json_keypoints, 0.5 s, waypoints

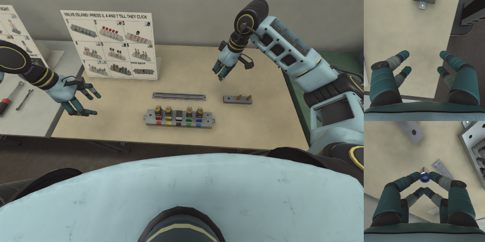R 505 -216 158, 9 7 -99, -63 78 0, 14, tips 19 -14 130, 19 16 131, -19 4 130, -19 -6 130. L 388 321 166, 0 -21 -98, -100 2 0, 58, tips 19 37 131, 19 -37 131, -19 -36 131, -19 37 131. Base. Camera 112 -5 572, 39 -4 -92, -9 -100 0
{"right": {"points": [493.9, -224.4, 276.8, 515.4, -228.8, 157.6, 494.2, -202.7, 157.6], "thumb": [18.5, -14.0, 130.1], "index": [18.6, 15.8, 130.7], "middle": [-18.6, 4.4, 130.5], "ring": [-18.6, -5.8, 130.3]}, "left": {"points": [388.3, 346.5, 282.8, 349.2, 321.6, 165.5, 426.9, 319.9, 165.7], "thumb": [18.6, 37.1, 131.2], "index": [18.6, -36.8, 131.3], "middle": [-18.6, -36.3, 130.8], "ring": [-18.6, 36.8, 131.0]}, "base": [0.0, 0.0, 0.000]}

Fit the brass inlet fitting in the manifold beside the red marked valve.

{"right": {"points": [516.7, -75.1, 281.4, 533.5, -71.1, 162.2, 518.7, -57.7, 162.2], "thumb": [18.5, 0.9, 123.3], "index": [18.6, -9.4, 118.8], "middle": [-18.6, -19.0, 115.9], "ring": [-18.6, 17.2, 116.7]}, "left": {"points": [388.1, 347.3, 282.6, 349.0, 322.2, 165.3, 427.1, 320.5, 165.6], "thumb": [18.6, 36.7, 131.1], "index": [18.6, -36.6, 131.3], "middle": [-18.6, -36.2, 130.7], "ring": [-18.6, 37.1, 131.1]}, "base": [0.2, 0.0, 0.000]}
